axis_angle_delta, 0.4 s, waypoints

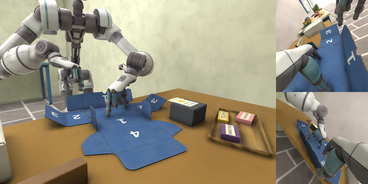R 597 -142 98, 32 3 -95, 79 54 29, 39, tips 22 17 153, 21 99 155, 8 54 93. L 751 19 19, 0 0 -100, -43 90 -1, 77, tips 20 9 153, 21 -123 155, 8 -54 91. Base. Camera 1387 -275 276, -82 52 -24, 53 85 4

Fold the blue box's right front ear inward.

right position: 0.9 0.0 -1.3; rotation: 0.04 0.99 0.12 0.2; gripper: 3.9; thumb: 0.0 -0.1 0.0; index: 0.0 0.0 -0.1; middle: 0.0 0.0 0.0
left position: 0.0 0.2 -1.1; rotation: -0.95 -0.31 0.00 1.0; gripper: 6.0; thumb: 0.1 -0.8 0.2; index: 0.0 0.8 0.2; middle: 0.0 0.0 -0.7
base: 0.0 0.0 0.0
